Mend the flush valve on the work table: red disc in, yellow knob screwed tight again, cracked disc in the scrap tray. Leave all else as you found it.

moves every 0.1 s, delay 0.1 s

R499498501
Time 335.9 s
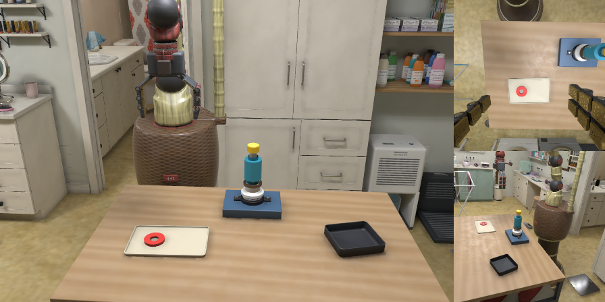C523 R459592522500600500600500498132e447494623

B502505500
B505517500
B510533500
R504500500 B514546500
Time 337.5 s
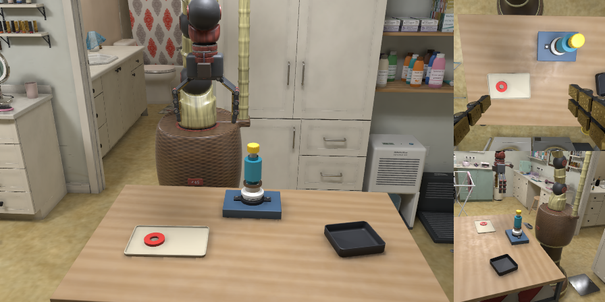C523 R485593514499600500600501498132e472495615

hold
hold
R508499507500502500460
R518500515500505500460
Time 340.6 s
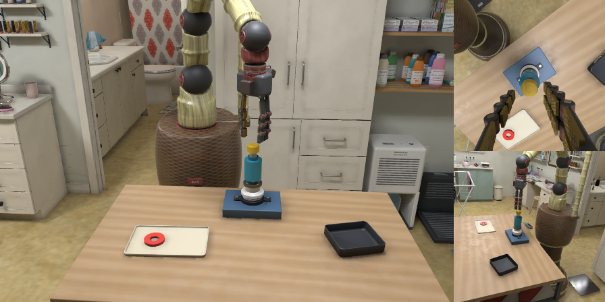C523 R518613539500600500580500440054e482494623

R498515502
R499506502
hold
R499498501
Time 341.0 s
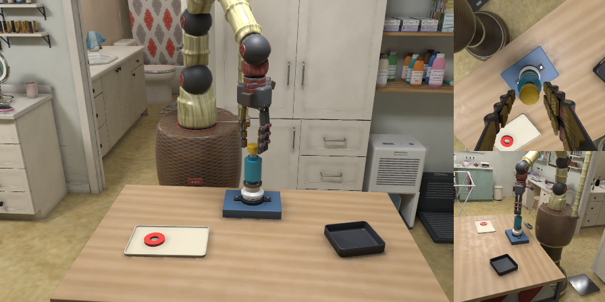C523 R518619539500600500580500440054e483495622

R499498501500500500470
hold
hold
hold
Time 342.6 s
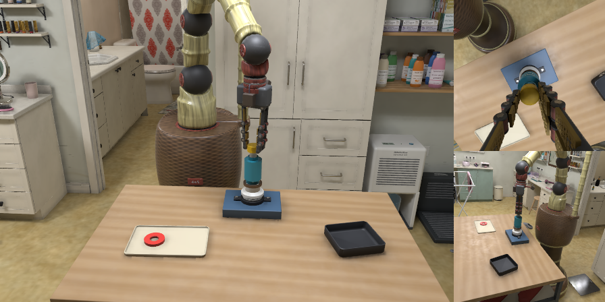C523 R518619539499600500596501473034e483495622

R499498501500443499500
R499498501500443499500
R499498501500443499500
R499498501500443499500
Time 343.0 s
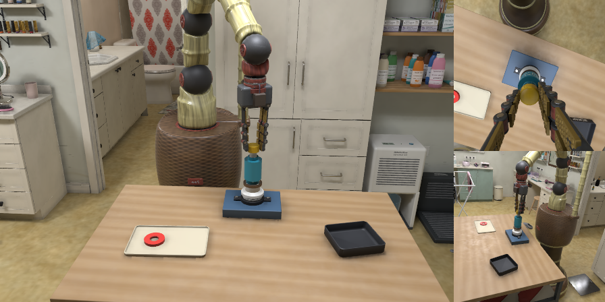C523 R518619539499600500587501549034e483495622

R499498501501443499500
R499498501501443499500
R499498501501442499500
R499498501501442500500
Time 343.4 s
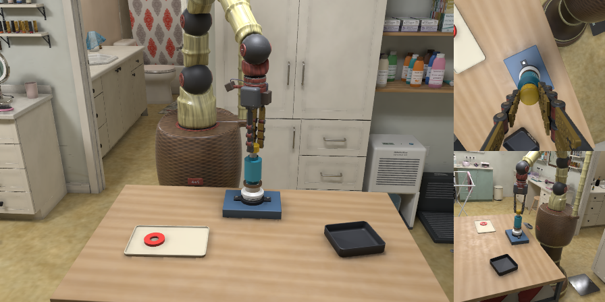C523 R518619539500600499536501593034e483495622

R498498501501443500500
R498498501501443500500
R498498501501443500500
R498498501501443500500
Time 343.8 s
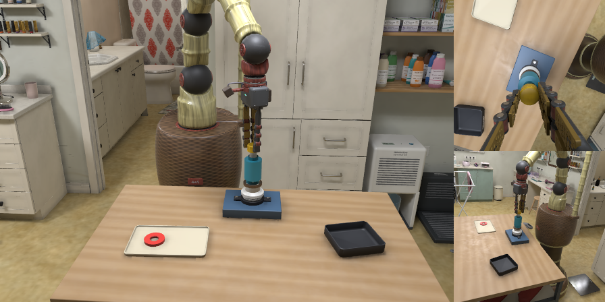C523 R518619539500600499458501591034e482495622

R498498501501443500500
R498498501500443500500
R498498501500443500500
R498498500500446501500
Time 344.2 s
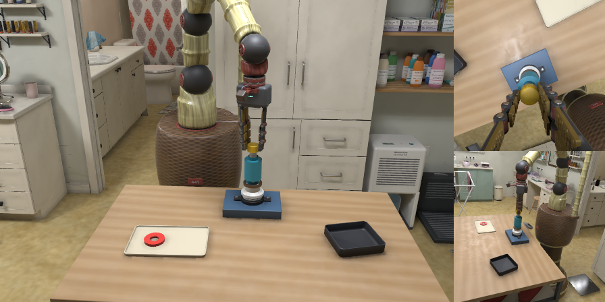C523 R518618539501600500403501525034e482495622

R498498500500464501500
hold
hold
hold
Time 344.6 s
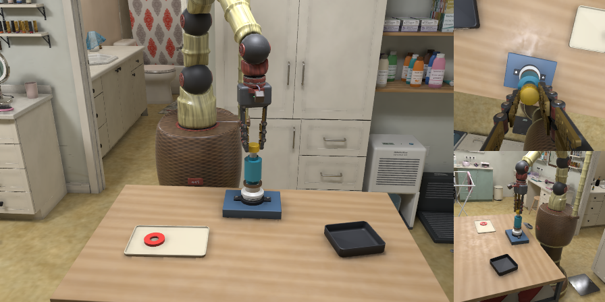C523 R518618539500600500401500484034e482495622

R499498501500500500500
hold
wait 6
R499498501500500500511
hold
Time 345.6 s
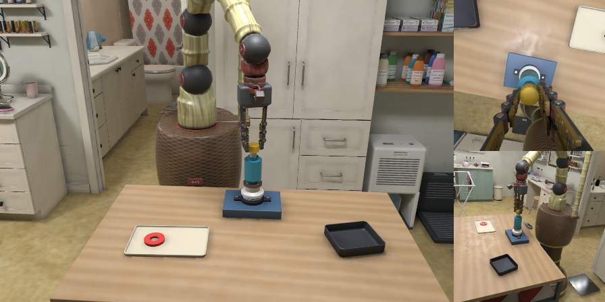C523 R518618539500600500401500484034e483495622

hold
hold
hold
hold
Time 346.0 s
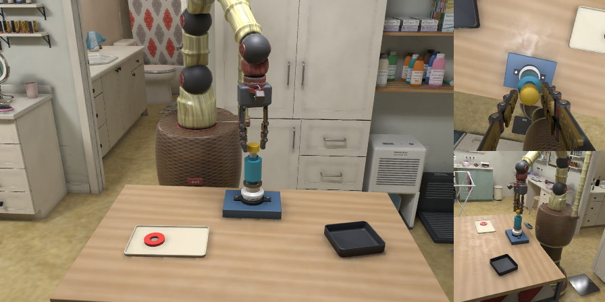C523 R518618539500600500401500484045e483495622

R499499502500505500500
R499499501500524500500
R498498501499544500500
R498498500499555500500
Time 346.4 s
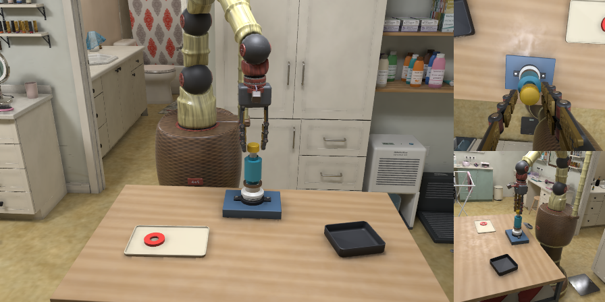C523 R518618539500600500401500514045e483495622

R499498501500557500500
R499499501500557500500
R499499501500557500500
R499499501500556500500
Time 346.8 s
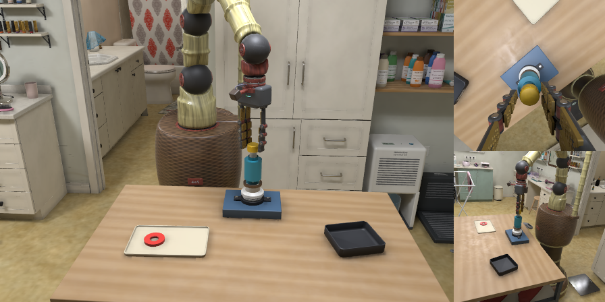C523 R518619539500600500440500580045e482495622

R499498501500556500500
R499498501500557500500
R499498501500557500500
R499498501500557500500
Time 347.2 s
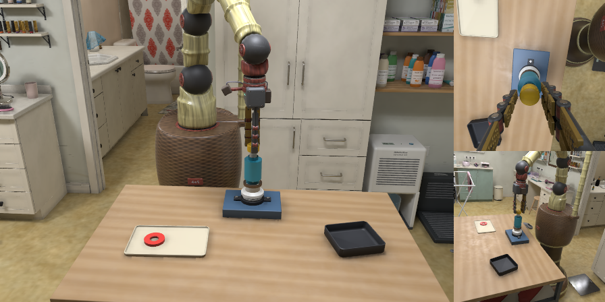C523 R518619539500600500514500599045e482495622

R499498501500556500500
R499498501500557500500
R499498501500557500500
R499498501500557500500
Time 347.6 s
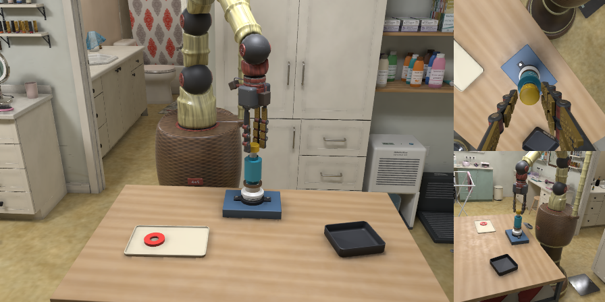C523 R518619539500600500580500560045e483495622

R499499502500556500500
R499499502500556500500
R499498502500557500500
R499498501500557500500
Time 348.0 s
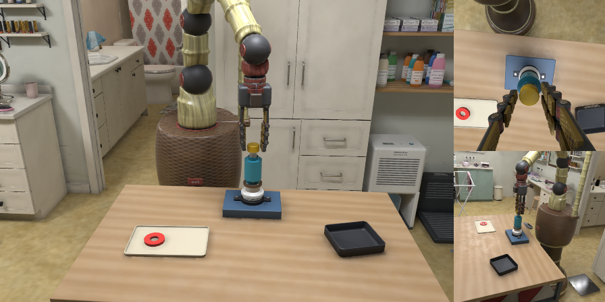C523 R518619539500600500599500486045e483495622

R499498501500557500500
R498499501500557500500
R499498501500557500500
R499498501500556500500
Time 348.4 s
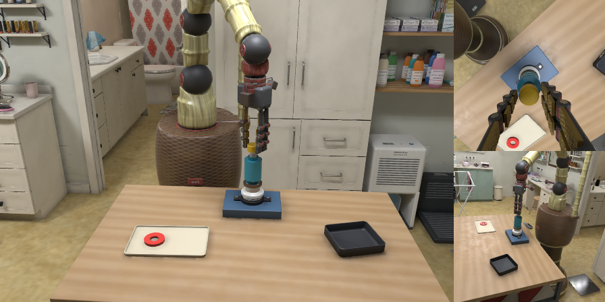C523 R518619539500600500567500426045e483495622

R499498501500556500500
R498499502500557500500
R499499502500552500500
R499499502500533500500
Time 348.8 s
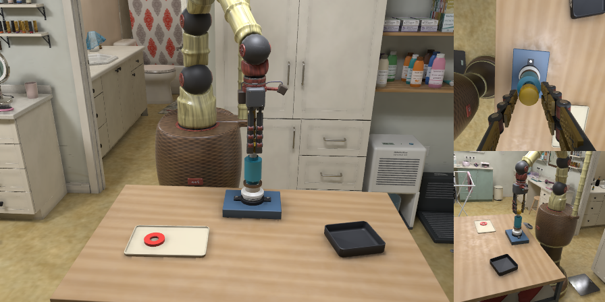C523 R518619539500600500488500401045e483496622

R499498501
hold
R499498501499500500479
hold
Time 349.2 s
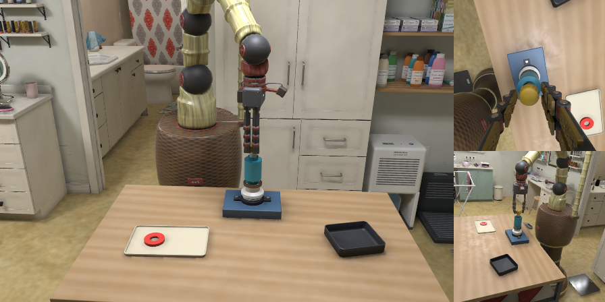C523 R518619539500600500476500403045e483496622

hold
hold
hold
hold
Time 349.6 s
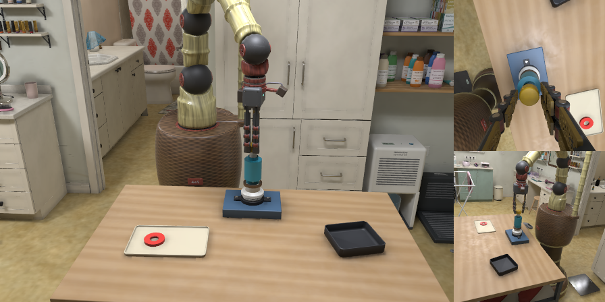C523 R518619539500600500476500403040e482495622

hold
hold
hold
hold
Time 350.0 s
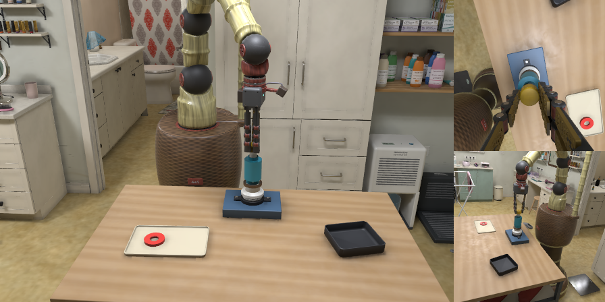C523 R518619539500600500476500403034e483496622

R499498500500495500500
R499498500500476500500
R499498500500456500500
R499498500500445500500
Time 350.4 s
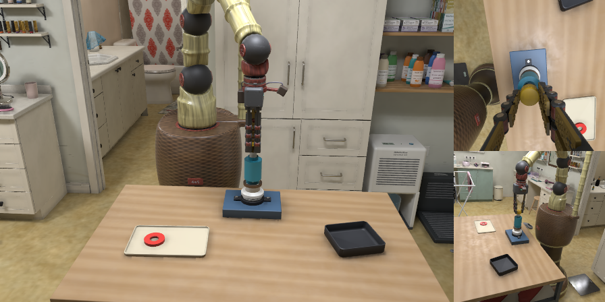C523 R518619539500600500496500400034e483496622

R499498500500443499500
R499498500500442499500
R499498500500442500500
R499498500500442500500
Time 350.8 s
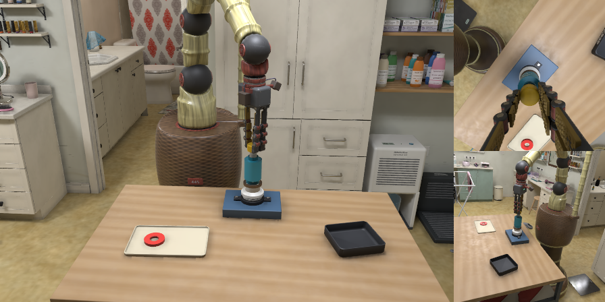C523 R518619539500600500575500433034e483496622

R499498500500443499500
R499498500500443499500
R499498500500443500500
R499498500500442499500
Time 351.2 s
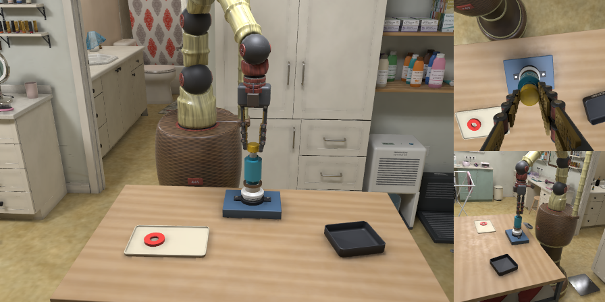C523 R518619539500600500600500496034e483496622

R499498500500442499500
R499498501500442499500
R499498501500443499500
R499498501500443499500
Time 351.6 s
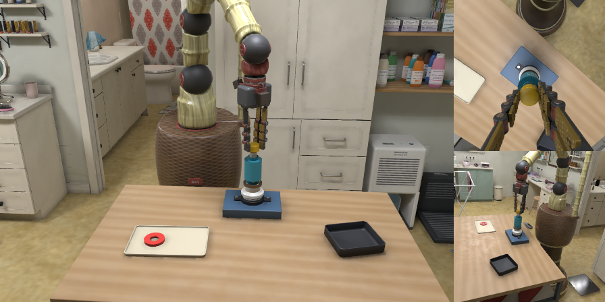C523 R518618539500600500573500568034e483496622

R499498501500443499500
R499498501500442499500
R499498501500443499500
R499498501501443500500
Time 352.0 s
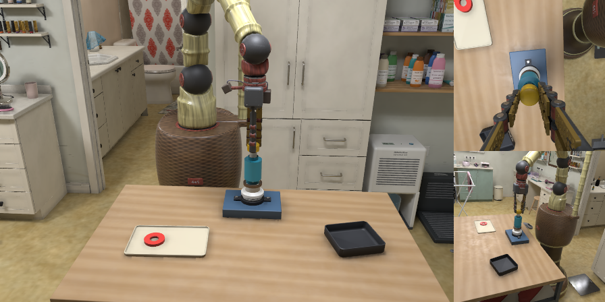C523 R518618539500600499503501600034e482496623

R499498501501443500500
R499498501501443500500
R499498501501443500500
R499498501500443500500
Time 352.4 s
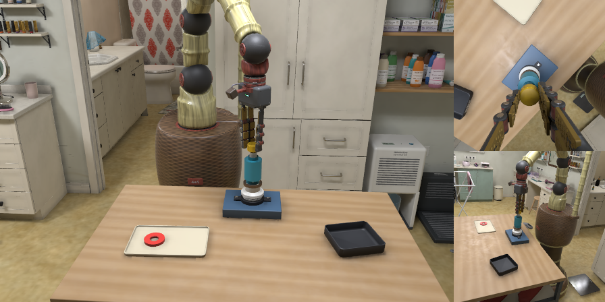C523 R518618539500600499425500566034e482496623

R499498501500443500500
R499498501500443500500
R499498501500448500500
R499498501500467500500
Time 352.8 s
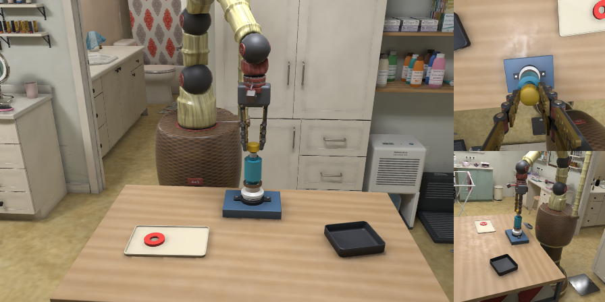C523 R518618539500600500400500503034e482496623

hold
hold
R499498501500500500511
hold
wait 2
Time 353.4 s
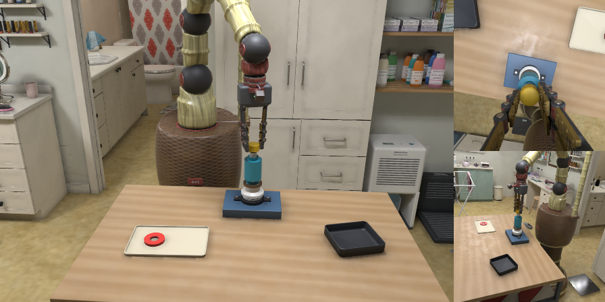C523 R518618539500600500401500484034e482496623

hold
hold
hold
R498498501500514500500
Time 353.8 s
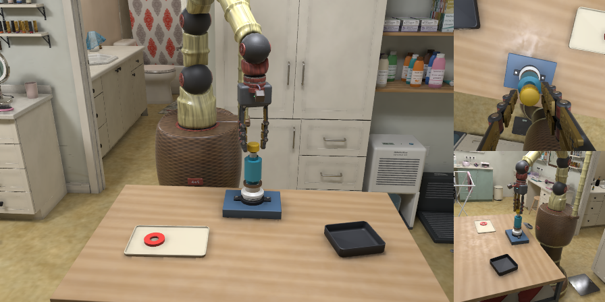C523 R518618539500600500401500484045e482496623

R498498501500535500500
R499498501500551500500
R499498501500556500500
R499498501500557500500
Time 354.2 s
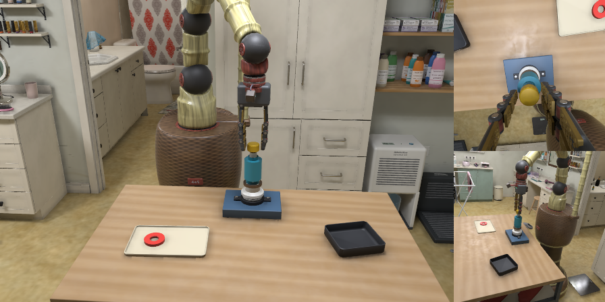C523 R518618539500600500406500533045e482496623

R499499501500557500500
R499499501500557500500
R499498501500556500500
R499498502500556500500
